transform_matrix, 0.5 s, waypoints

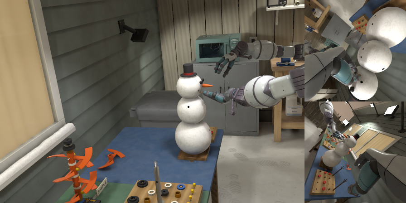R 718 -344 356, 46 32 -83, 33 80 49, 78, tips 21 9 153, 30 107 154, 6 107 154. L 753 146 368, 96 -17 24, 3 86 50, 0, tips 21 -43 153, 24 -72 155, 9 -56 78. Base. Camera 484 1828 914, 31 -90 -32, -95 -30 -10
right matrix: -0.825 0.329 0.459 0.718 0.500 0.804 0.321 -0.344 -0.263 0.494 -0.828 0.356; gripper: 0.078; thumb: 0.021 0.009 0.153; index: 0.030 0.107 0.154; middle: 0.006 0.107 0.154
left matrix: 0.289 0.030 0.957 0.753 0.472 0.865 -0.169 0.146 -0.833 0.501 0.236 0.368; gripper: 0.000; thumb: 0.021 -0.043 0.153; index: 0.024 -0.072 0.155; middle: 0.009 -0.056 0.078
base: 0.000 0.000 0.000

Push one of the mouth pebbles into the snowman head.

right matrix: -0.825 0.329 0.459 0.718 0.500 0.804 0.322 -0.344 -0.263 0.495 -0.828 0.356; thumb: 0.021 0.008 0.153; middle: 0.006 0.106 0.154
left matrix: 0.288 0.030 0.957 0.759 0.473 0.865 -0.170 0.146 -0.833 0.502 0.235 0.368; thumb: 0.022 -0.051 0.151; index: 0.025 -0.063 0.152
